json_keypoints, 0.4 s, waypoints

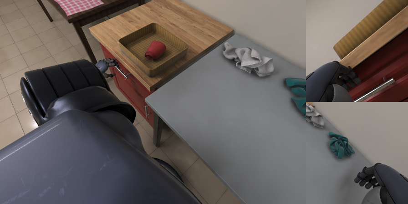R 476 -376 983, 17 5 -98, 95 25 18, 59, tips 15 10 125, 21 84 126, 4 84 126, -12 85 122, -27 87 109. L 294 632 712, 74 7 -67, -67 -6 -74, 41, tips 15 -19 124, 21 -75 125, 4 -76 125, -12 -74 122, -28 -76 109. Base. Head 50 60. Camera 93 51 1337, 32 38 -87, 77 -64 0
{"right": {"points": [455.8, -382.3, 1100.7, 438.2, -386.5, 975.6, 513.7, -366.2, 989.5], "thumb": [14.9, 9.6, 124.7], "index": [20.9, 83.8, 125.6], "middle": [4.2, 84.1, 125.5], "ring": [-12.4, 85.1, 121.6], "little": [-27.3, 86.7, 109.1]}, "left": {"points": [205.8, 624.0, 792.3, 273.8, 630.1, 689.1, 314.8, 634.0, 734.4], "thumb": [15.4, -19.0, 124.3], "index": [20.7, -74.9, 125.5], "middle": [3.9, -75.7, 125.3], "ring": [-12.3, -74.1, 121.9], "little": [-27.5, -76.5, 109.1]}, "base": [0.0, 0.0, 0.000], "head": [0.872, 1.048]}

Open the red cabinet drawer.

{"right": {"points": [455.9, -382.2, 1100.7, 438.4, -386.3, 975.6, 513.6, -366.2, 989.4], "thumb": [15.0, 9.3, 124.7], "index": [20.9, 83.0, 125.6], "middle": [4.2, 83.9, 125.5], "ring": [-12.5, 85.4, 121.6]}, "left": {"points": [230.9, 626.6, 770.7, 301.0, 632.9, 669.7, 337.8, 636.5, 710.4], "thumb": [15.4, -20.8, 124.4], "index": [20.6, -72.1, 125.9], "middle": [3.9, -72.3, 124.8], "ring": [-12.4, -73.5, 121.8], "little": [-27.5, -75.8, 109.1]}}
